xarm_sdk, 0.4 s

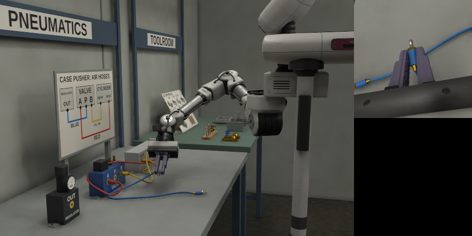R 598 141 88, -11 77 -62, 99 14 0, 13. Base. Camera 131 1395 468, 30 -94 -14, -95 -30 -1
arm.set_servo_cartesian([598.0, 140.5, 88.4, -179.7, -51.4, 98.1])
arm.set_gripper_position(97)
base.move(0.0, 0.0, 0.0)

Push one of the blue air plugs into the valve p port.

arm.set_servo_cartesian([617.1, 143.3, 88.5, -179.6, -51.4, 79.9])
arm.set_gripper_position(0)
